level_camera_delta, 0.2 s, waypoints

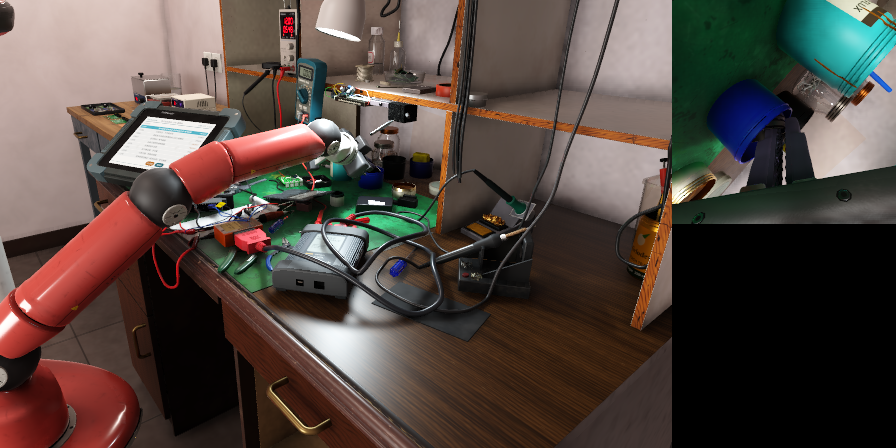R 80 332 1153, 48 47 74, -44 -60 66, 5. Camera 1147, 0 39 92, 100 0 0

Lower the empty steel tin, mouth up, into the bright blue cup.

R500500500500500500495
